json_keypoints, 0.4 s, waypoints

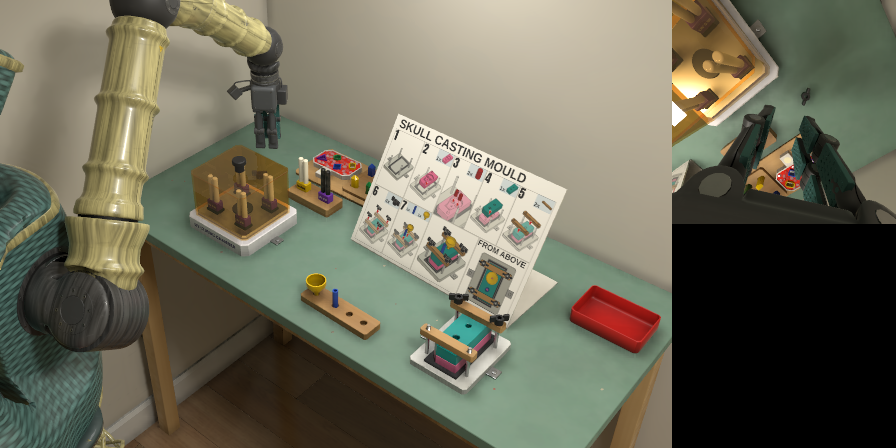R 816 -75 145, 0 -1 -100, 92 39 0, 34. Base. Camera -669 -1052 1230, 70 38 -60, 47 -88 0
{"arm": {"points": [816.2, -74.8, 265.2, 791.3, -86.0, 145.2, 841.0, -64.8, 145.1]}, "base": [0.0, 0.0, 0.000]}

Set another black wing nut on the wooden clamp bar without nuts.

{"arm": {"points": [838.1, -26.5, 173.1, 813.7, -37.0, 53.0, 863.1, -15.1, 53.2]}}
